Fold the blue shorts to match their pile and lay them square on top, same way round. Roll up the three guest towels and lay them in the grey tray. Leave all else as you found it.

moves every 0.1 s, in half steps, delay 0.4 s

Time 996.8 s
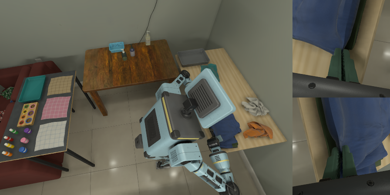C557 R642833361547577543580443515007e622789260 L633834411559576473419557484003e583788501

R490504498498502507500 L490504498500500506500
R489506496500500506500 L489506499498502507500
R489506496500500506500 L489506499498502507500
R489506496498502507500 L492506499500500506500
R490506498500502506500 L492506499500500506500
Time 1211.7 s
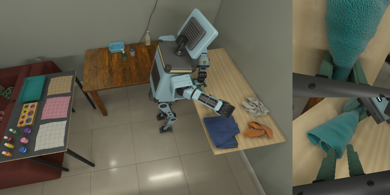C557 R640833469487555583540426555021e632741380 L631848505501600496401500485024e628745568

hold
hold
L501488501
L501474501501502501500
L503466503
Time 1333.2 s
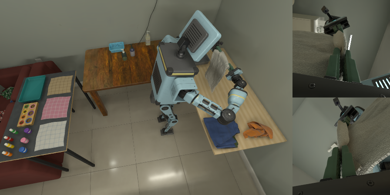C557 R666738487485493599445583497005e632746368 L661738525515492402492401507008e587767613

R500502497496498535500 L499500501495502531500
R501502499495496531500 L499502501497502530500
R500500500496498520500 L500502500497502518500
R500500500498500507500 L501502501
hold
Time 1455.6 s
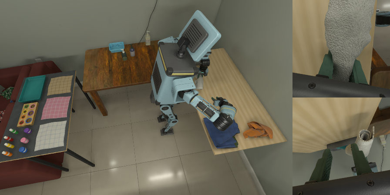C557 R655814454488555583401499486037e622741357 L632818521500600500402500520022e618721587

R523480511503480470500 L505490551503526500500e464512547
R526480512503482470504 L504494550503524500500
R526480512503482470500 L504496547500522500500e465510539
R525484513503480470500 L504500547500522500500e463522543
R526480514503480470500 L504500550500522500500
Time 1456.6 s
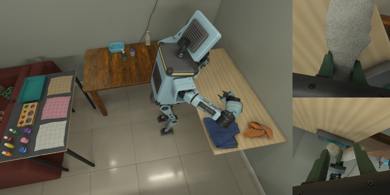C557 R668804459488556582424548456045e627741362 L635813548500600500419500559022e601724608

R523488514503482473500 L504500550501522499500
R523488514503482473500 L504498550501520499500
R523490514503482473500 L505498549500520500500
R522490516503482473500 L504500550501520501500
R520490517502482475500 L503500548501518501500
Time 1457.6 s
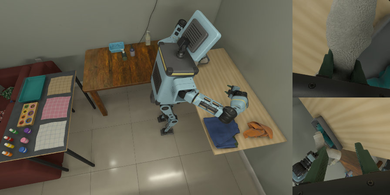C557 R681797468488557581479579442051e634744371 L638813575500600501448499585022e582729621

R520492520503484476500 L502498544500514500500
R519492521503484476503 L500500543500514500500
R517494519501484477500 L500500540500512500500
R517494519503486479504 L500502540503510500500
R517494519501486480500 L501506537503510500500
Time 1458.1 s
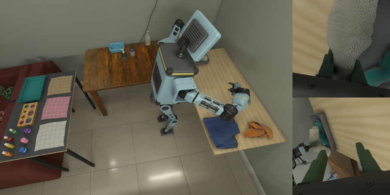C557 R687795473488557581507582443054e638745377 L638813588500600500462500592022e575731624

R516494521501486480500 L499508535500510500500
R516494521501486480500 L499510535500508500500
R514496519501486480500 L499514535500508500500
R514496519503488482500 L499516533500508500500
R514496519503488482500 L501516531500508500500
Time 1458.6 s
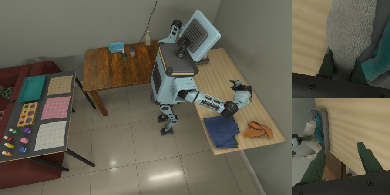C557 R692793479488558581532579448058e641746384 L639813599500600501472499596022e571732625

R514496519501488483500 L500518530500508500500
R514496519501488483500 L500518530500506500500
R513496518502488485500 L500518530500506500500
R512498516502490485503 L498516528500506500500
R512500516501490486500 L498516525500506500500
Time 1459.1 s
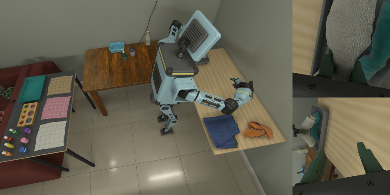C557 R696791484488558580553572455058e644748390 L639817609500600500479500598022e569734626

R510500515501490486500 L499514523
R506500510 L499508514
L500502503501502499500
hold
hold
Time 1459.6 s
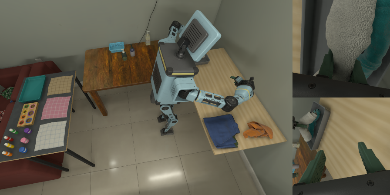C557 R699791489488559580567564463061e646748397 L638822617500600500484500599022e568736626

hold
hold
hold
hold
hold
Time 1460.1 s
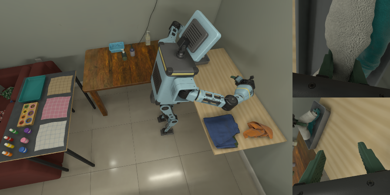C557 R700791490488559580570562465061e646749398 L638823618500600501485499599022e568736626

hold
hold
hold
hold
hold
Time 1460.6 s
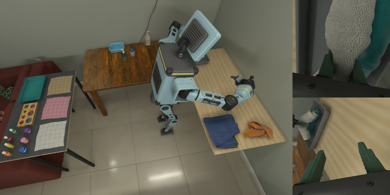C557 R700791490488559580570562465061e646749398 L638823618500600501485499599022e568736626

hold
hold
hold
hold
L500500503
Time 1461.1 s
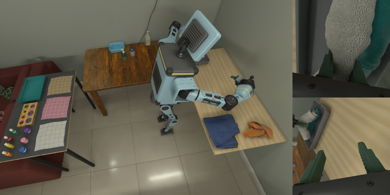C557 R700791490488559580570562465061e646749398 L638823618500600501485499599022e568736626

L501504504
L500510506
L499514508
L499516508
L499516508499500501500
L499516508
L499518508
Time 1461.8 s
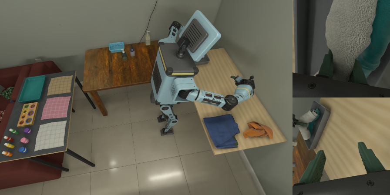C557 R700791490488559580570562465061e646749398 L638824619500600501485500599022e568737626

L500520506500502500500
L501522504
L501522504e504514499
L500522503
L500524503
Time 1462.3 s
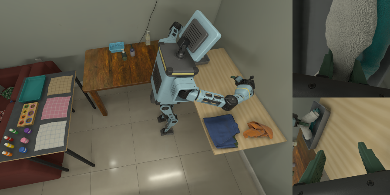C557 R700791490488559580570562465061e646749398 L638829621500600500485500599022e570738626

L503522500
L500524500
L500522500
L500522500
L500520500
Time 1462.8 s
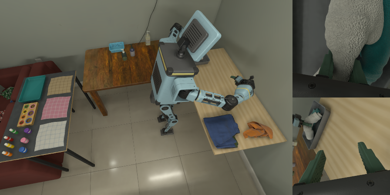C557 R700791490488559580570562465061e647749398 L638835622500600500485500599022e572741625

L499520499
L500518497
L502516496
L502514496
L500514497
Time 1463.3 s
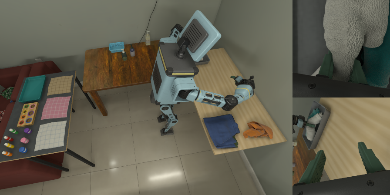C557 R700791490488559580570562465061e647749398 L638841622500600500485500599022e574744624

hold
hold
hold
hold
hold
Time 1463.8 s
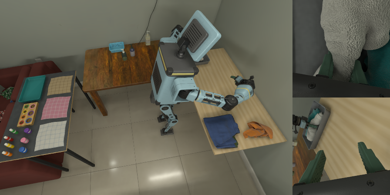C557 R700791490488559580570562465061e647749398 L639846622500600500485500599022e576745623

L500504500500500500510
L497506500500500500517
hold
L500500500
hold
L500500500500500500509
hold
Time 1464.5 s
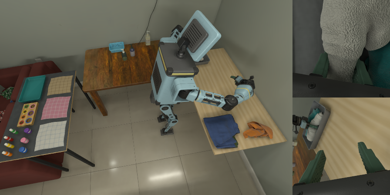C557 R700791490488559580570562465061e647749398 L638847621500600500485500599040e576746623

L500500500500500500506
hold
hold
L500496500
L500492500
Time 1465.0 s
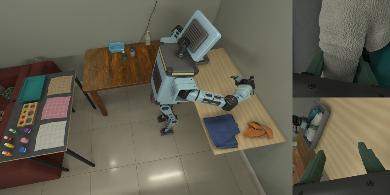C557 R700791490488559580570562465061e647749398 L638847621500600500485500599048e576746623

L501486501
L500480500
L500474500
L500470500
L500466500
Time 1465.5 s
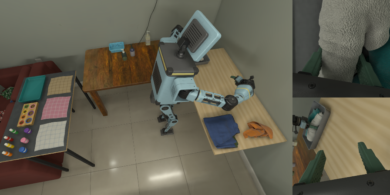C557 R700791490488559580570562465061e647749398 L638845621500600500485500599054e576745623

L500462500
L500456500
L500452500
L500452500
L501450499
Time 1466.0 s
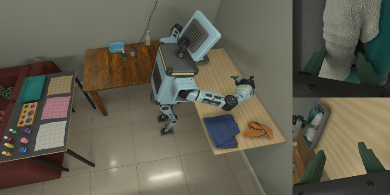C557 R700791490488559580570562465061e647749398 L638836622500600500485500599054e572742625

L503448497
L506448495499498501500e496480501
L510448494
L515448490500496500500
L516450485500492500500
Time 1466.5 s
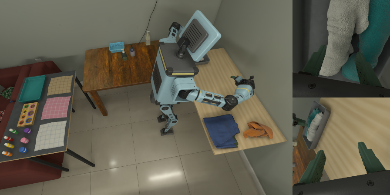C557 R700791490488559580570562465061e647749398 L639824621500600500485500599054e568739626

L516454485500492500500
L516462485500492500500
L516472485500492500500
L515480490500492500500
L510486494500494500500
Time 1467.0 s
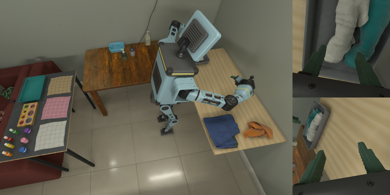C557 R700791490488559580570562465061e647749398 L642809619500600500481500598054e568735626

L506494495
hold
hold
hold
R500500500500496494500 L502498496500490500500
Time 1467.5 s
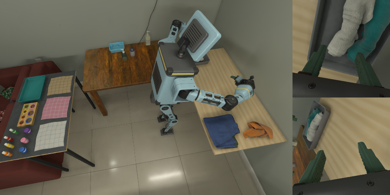C557 R700791490488559580570562465061e647749398 L646803616500600500475500597054e571733625

R501500501502492490500 L502494490500478500500
R501500501502490490500 L502492487500472500500
R501500501502490487500e503496503 L502492487500472500500
R503500503501490486500 L502492485500470500500
R503500503501490486500 L502492485500468500500
R503500503502490485500 L504490483500468500500e506490498
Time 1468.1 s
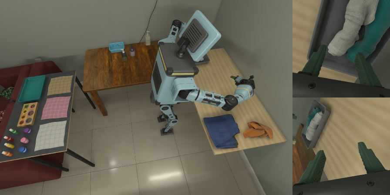C557 R700791491488559580574559468061e647749398 L646802614500600500467500594054e571732625

R503500500502488485500 L504490483500466500500e507488496
R501500501504488483500 L504492480500466500500
R503500503503488482500 L504492480500466500500
R501504501501488483500 L504494480500466500500
R503498503503486482500 L504492480500466500500
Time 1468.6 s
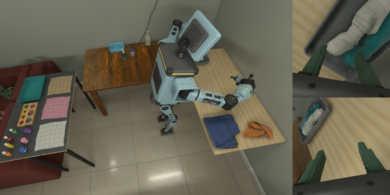C557 R701791491488559580584549476061e647749399 L647800610500600500441500581054e572731625

R503500503503486482500 L504492480500466500500
R503500503503488482500 L506494479499466501500
R503500503503488482500 L506494479497468500500
R503500503501486483500 L504494480497470500503
R501500501502486485500 L505494482496470501500
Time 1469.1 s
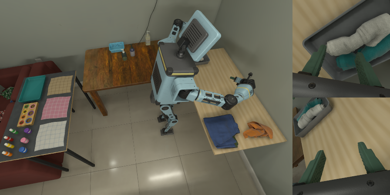C557 R701791492488559580593535488061e647750401 L648798605500600500418500557054e574730624

R501500501502488485500 L505494482496472501503
R501502501502490485500 L505496482497474500500e510490496
R503498503502490485500 L505496482497476500500
R503500500501490486500 L504496483496478501500
R503496503501490486500 L505494485497478500503
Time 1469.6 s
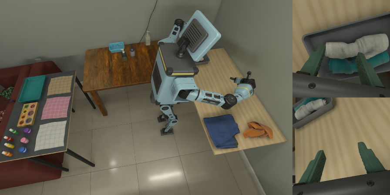C557 R702790493488559580598519501061e647751402 L649796600499600498404500529057e577729623

R500502503502490487500 L504498486497480500500
R501502501502492490500 L505498488497484500500
L503498492
hold
hold
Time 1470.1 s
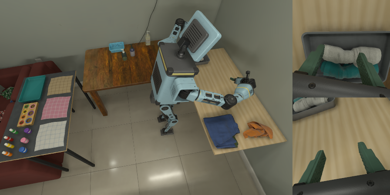C557 R703790493488559580599505511061e647752403 L651795595500600495400500506061e579728622

R499500501501500499500
hold
R500500500500500500500
L501500499499498501500
L508498491494496500500
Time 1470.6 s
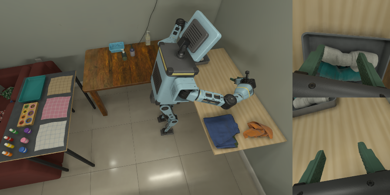C557 R703791493488559580599500515061e647752403 L651795593500600493400500499061e579728622

L517496483490496501500
L521496476487496501500
L523496472489496499500
L526494472487496498500
L527494471486496499500
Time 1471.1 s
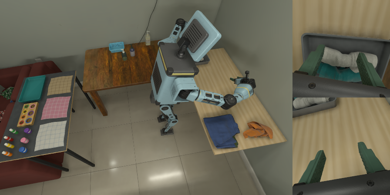C557 R703791493488559580599500515061e647753403 L652794592500600492400500498061e580728622

L526496469486496499500
L529494466485496498500
L529494466485496498500
L529494464483496499500
L531494462483496499500
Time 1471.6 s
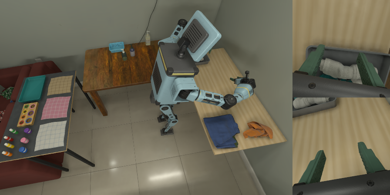C557 R703791493488559580599500515061e647753403 L658793585501598480400499494061e585728619

L531496462485496498500e524502484
L531496462485496498500e524502484
L532496461482496497500
L532502461482498497500
L534496460483498496500
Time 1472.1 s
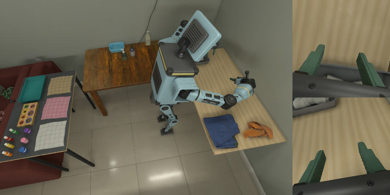C557 R703791493488559580599500515061e647753403 L667791575503594465401499490061e592730616

L532496458482498497500
L531498459483498499500
L529500461485498498500
L532498461483498496500
L531498462485498498500
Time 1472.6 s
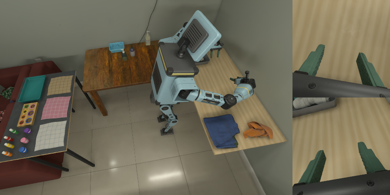C557 R703791493488559580599500515061e647752403 L676790564506587450401500487061e598733612

L529498461485498498500
L528498465485498498500
L526500466485500498500
L526500466486500496500
L523500466487498498500
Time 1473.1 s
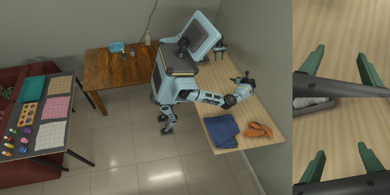C557 R703791493488559580599500515061e647752403 L684790553509578438401499485061e605738606

L523498469487498498500
L522498470489500496500e517508477
L520500474490500498500e516506478
L517500477492500499500
L509504486494500500500
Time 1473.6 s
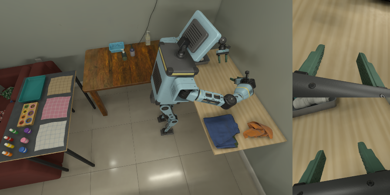C557 R703791493488559580599500515061e647752403 L692790543511568428401499485061e611743600

hold
hold
hold
hold
B500499500
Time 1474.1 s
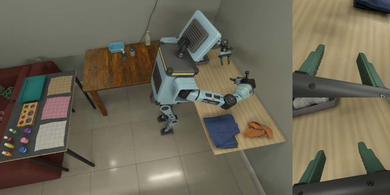C557 R703791493488559580599500515061e647753403 L696790537512561422401499485061e615745595

B500496500
B501493500
B501490500
B501487500
B502484500
